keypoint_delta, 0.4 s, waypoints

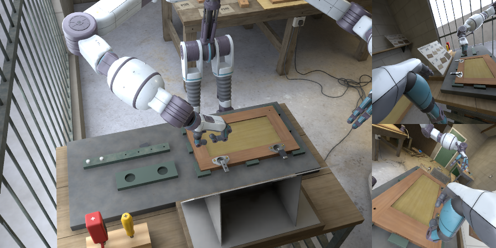R 98 970 832, 9 100 1, 97 -9 24, 24, tips 24 27 133, 25 89 135, 8 54 93. L 626 887 892, -42 91 -7, 59 33 74, 119, tips 21 14 152, 30 -130 154, 6 -130 154. Base. Camera 1078, 0 72 69, 100 0 0

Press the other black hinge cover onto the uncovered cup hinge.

R350500508503500503494501503t500500500i500500500m500500500 L500500500i500500500m500500500 B500500500
